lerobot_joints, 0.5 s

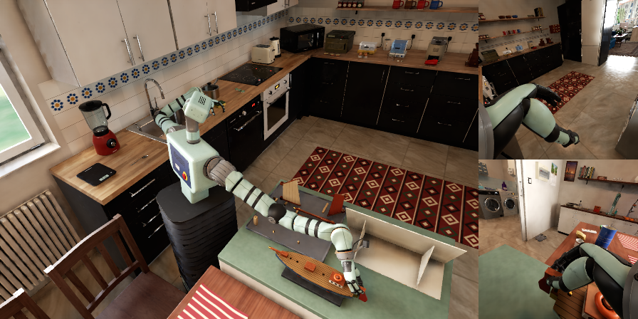R joints 30 55 69 44 -20 -80 121, 211 -908 119, 24 -54 -81, -90 -44 3, 9, tips 13 28 105, 18 50 106, 3 49 106. L joints -11 85 37 107 135 -78 46, 403 401 299, 0 -57 -82, -100 0 0, 62, tips 13 -2 105, 20 -77 106, 5 -77 106. Torso joints 274. Base. Camera -430 -1172 1164, 42 69 -58, 82 -56 -7
{"right_j1.pos": 29.6, "right_j2.pos": 55.4, "right_j3.pos": 69.4, "right_j4.pos": 43.7, "right_j5.pos": -19.7, "right_j6.pos": -79.6, "right_j7.pos": 120.6, "right_grip.pos": 11, "right_thumb_x.pos": 12.7, "right_thumb_y.pos": 27.8, "right_thumb_z.pos": 105.0, "right_index_x.pos": 18.4, "right_index_y.pos": 50.3, "right_index_z.pos": 106.2, "right_middle_x.pos": 3.5, "right_middle_y.pos": 48.6, "right_middle_z.pos": 105.6, "left_j1.pos": -10.5, "left_j2.pos": 85.4, "left_j3.pos": 36.7, "left_j4.pos": 107.3, "left_j5.pos": 134.8, "left_j6.pos": -78.3, "left_j7.pos": 46.2, "left_grip.pos": 77, "left_thumb_x.pos": 12.9, "left_thumb_y.pos": -2.0, "left_thumb_z.pos": 104.6, "left_index_x.pos": 19.6, "left_index_y.pos": -76.9, "left_index_z.pos": 105.7, "left_middle_x.pos": 5.1, "left_middle_y.pos": -76.8, "left_middle_z.pos": 105.5, "t1.pos": 274.0, "forward.pos": 0.0, "left.pos": 0.0, "turn_left.pos": 0.0}

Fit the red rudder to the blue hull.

{"right_j1.pos": 28.1, "right_j2.pos": 54.5, "right_j3.pos": 68.3, "right_j4.pos": 45.8, "right_j5.pos": -17.1, "right_j6.pos": -81.1, "right_j7.pos": 121.3, "right_grip.pos": 0, "right_thumb_x.pos": 12.1, "right_thumb_y.pos": 42.5, "right_thumb_z.pos": 100.2, "right_index_x.pos": 17.9, "right_index_y.pos": 44.3, "right_index_z.pos": 104.4, "right_middle_x.pos": 4.0, "right_middle_y.pos": 39.0, "right_middle_z.pos": 100.8, "left_j1.pos": -10.5, "left_j2.pos": 85.4, "left_j3.pos": 36.8, "left_j4.pos": 107.2, "left_j5.pos": 134.8, "left_j6.pos": -78.4, "left_j7.pos": 46.2, "left_grip.pos": 78, "left_thumb_x.pos": 13.0, "left_thumb_y.pos": -1.5, "left_thumb_z.pos": 105.0, "left_index_x.pos": 19.5, "left_index_y.pos": -77.0, "left_index_z.pos": 105.7, "left_middle_x.pos": 5.0, "left_middle_y.pos": -76.9, "left_middle_z.pos": 105.5, "t1.pos": 273.3, "forward.pos": -0.1, "left.pos": -0.2, "turn_left.pos": 0.0}
